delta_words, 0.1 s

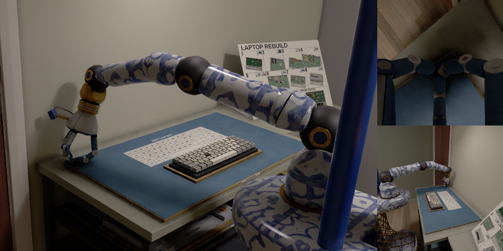R -301 615 1272, -26 93 -27, 30 34 89, 17, tips 0 -17 131, 15 8 132, -14 7 132. Base. Camera 635, 2 36 93, 100 -6 0

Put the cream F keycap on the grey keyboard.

R up 10 close 2t500500500i498500499m502500499 B500500500
